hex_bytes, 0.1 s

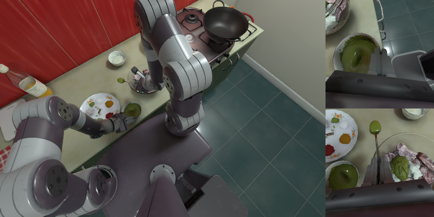R -148 660 397, -60 72 35, 36 -15 92, 9. L -161 737 223, 60 68 42, 33 27 -90, 4. Camera 791, 0 93 36, 100 0 0

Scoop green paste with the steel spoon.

8868918A673E7C7847FFF800800800800800800F2F
